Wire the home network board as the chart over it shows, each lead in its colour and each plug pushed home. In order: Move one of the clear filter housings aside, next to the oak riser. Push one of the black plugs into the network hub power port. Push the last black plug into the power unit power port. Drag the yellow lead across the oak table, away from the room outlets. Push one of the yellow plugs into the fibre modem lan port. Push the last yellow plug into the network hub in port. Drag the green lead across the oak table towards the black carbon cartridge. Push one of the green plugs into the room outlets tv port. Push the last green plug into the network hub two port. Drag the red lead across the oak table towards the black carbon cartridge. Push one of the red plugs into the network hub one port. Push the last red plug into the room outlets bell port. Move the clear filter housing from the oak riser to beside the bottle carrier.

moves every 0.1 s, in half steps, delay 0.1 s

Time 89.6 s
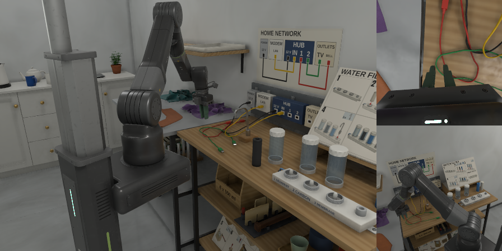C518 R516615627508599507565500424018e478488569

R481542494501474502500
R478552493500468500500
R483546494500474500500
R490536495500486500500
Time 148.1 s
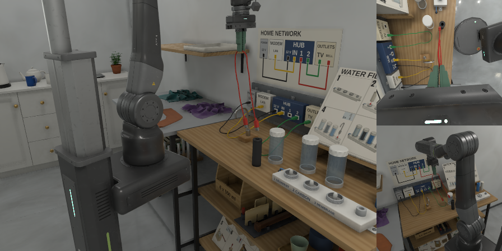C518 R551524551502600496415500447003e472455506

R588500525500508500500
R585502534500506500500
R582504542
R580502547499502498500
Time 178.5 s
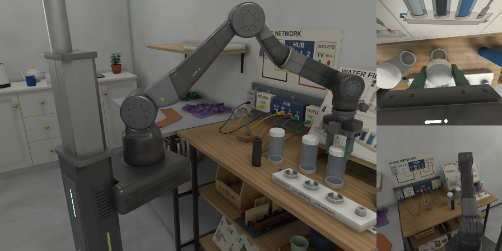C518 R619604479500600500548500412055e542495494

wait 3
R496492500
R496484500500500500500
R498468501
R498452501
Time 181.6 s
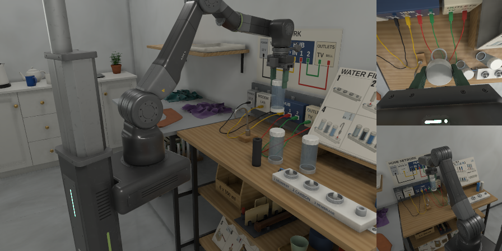C518 R591564570500600499548499412056e511477531

R468524570
R474532557
R481532539
R488530524
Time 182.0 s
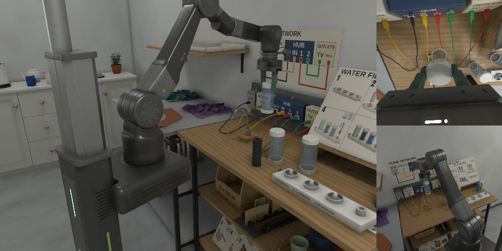C518 R585570584500600500548499412056e510480539

R492522512
R495512504
R496504501
hold
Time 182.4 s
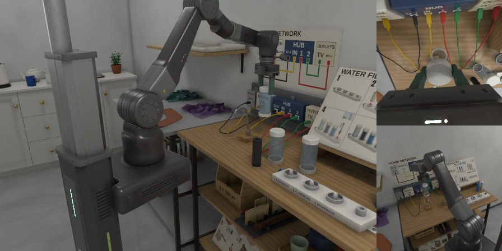C518 R584575587500600500548500412056e510482542

hold
R499498498
hold
hold
hold
R499498498
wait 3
R497506499
R497516499
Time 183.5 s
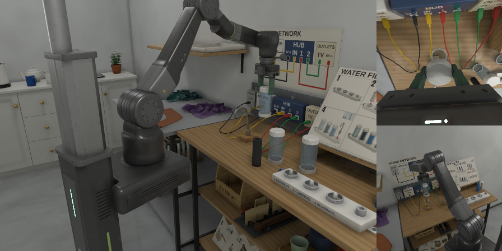C518 R584575587500600500548500412056e510482542

R499532498
R499544498
R499552498
R503552501
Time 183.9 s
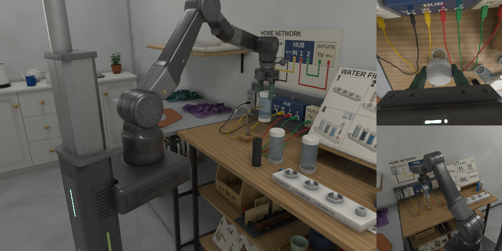C518 R584582587500600500548500412056e512484543

R508548504
R513542506
R521538509
R523534511
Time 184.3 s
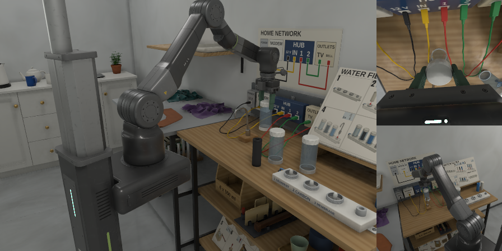C518 R586593588500600500548500412056e516489547

R521530509
R515524507
R508520504
R503518501
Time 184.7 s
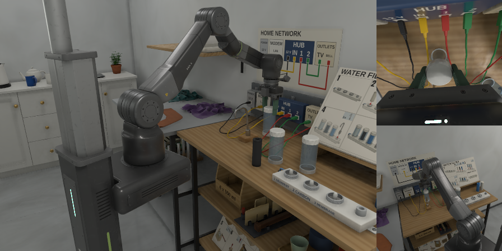C518 R591601590500600500548500412056e521496550

R500512500
R500506500
R497502499
R497500499
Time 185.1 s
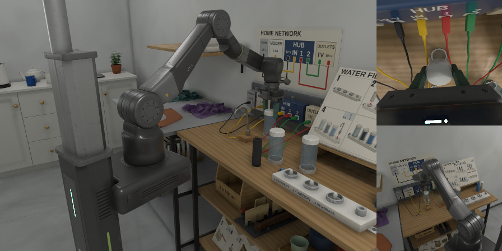C518 R591604591500600500548500412056e522498551

hold
hold
R498498501500500500524
hold
R498490501
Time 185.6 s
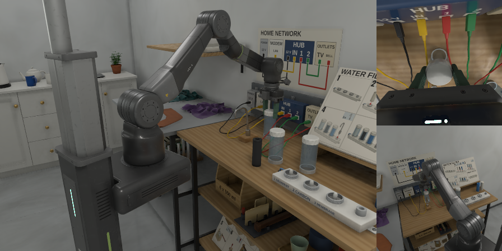C518 R591604591500600500548500412056e522498551

R499478498
R499460498
R497446499
R492434495502500499500
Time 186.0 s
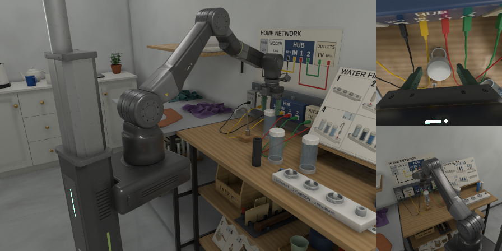C518 R591598591500600500548500412080e521496550

R484428487503500497500
R474426476505500492500
R463428469506500487500
R456428461507500485500
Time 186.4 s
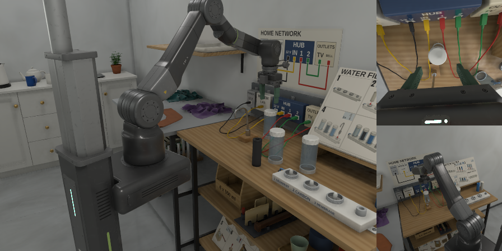C518 R587583587505600503548500412080e514486544

R452428456507500485500
R449428455509500484500
R452428456509500484500
R455434459508500486500
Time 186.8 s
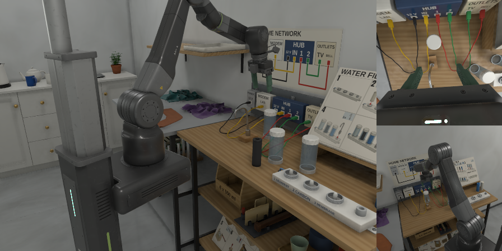C518 R577567578517598510548500412080e498470531

R460444466507500489500
R471460474504500492500
R483474483502500495500
R491488493501500497500
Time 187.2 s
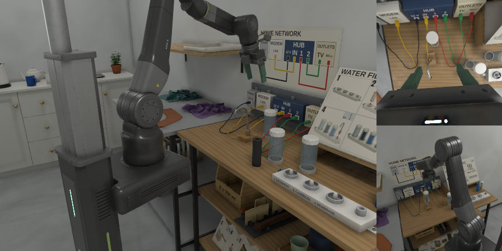C518 R570556571525596514548500412080e485461519

hold
hold
hold
hold
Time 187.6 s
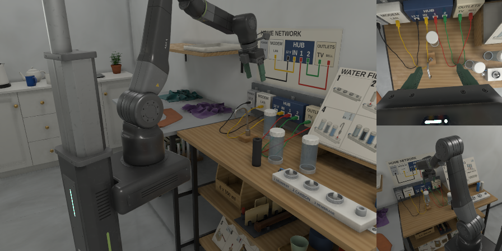C518 R569555571525596514548500412080e483460518

hold
hold
hold
hold
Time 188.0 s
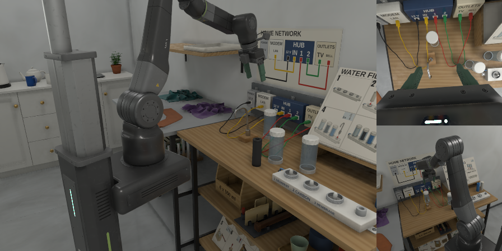C518 R569555571525596514548500412080e483460518

hold
hold
hold
hold
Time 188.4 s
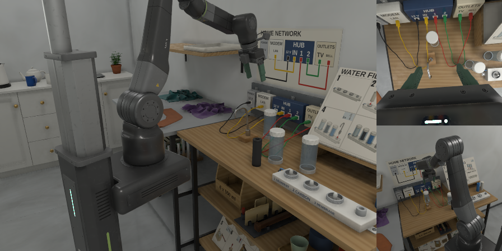C518 R569555571525596514548500412080e483460518

done
